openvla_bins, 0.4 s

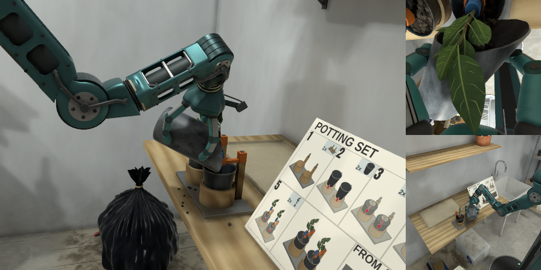R -32 17 914, -33 85 41, -32 30 -90, 102, tips 0 -74 150, 47 27 153, -44 25 153. Base. Camera 1367, 7 -94 -32

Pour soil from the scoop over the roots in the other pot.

126 124 139 127 162 140 151 128 128 128 128 128 128 128 128 128 128 128 128
